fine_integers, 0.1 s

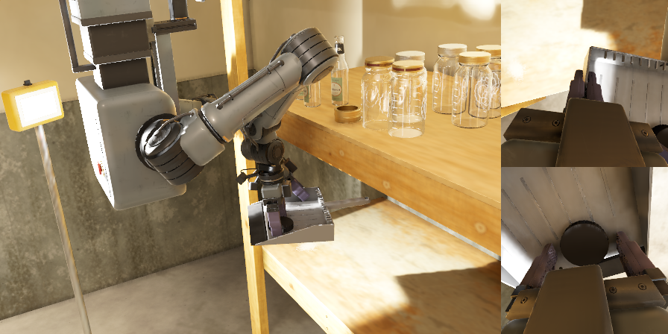R 336 -103 324, 7 -5 -100, -58 -82 0, 94. L 478 6 326, 57 -28 -77, -39 -92 4, 7. Base. Camera -239 -1264 1004, 37 85 -37, 90 -43 -8
33620,-10318,32396,29659,-9387,1256,9355,47832,632,32641,27542,-5460,9763,724,0,0,0

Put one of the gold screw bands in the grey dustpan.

33673,-10403,33496,29657,-9384,1255,9355,47818,619,32720,27492,-5398,9689,4,3,-6,0
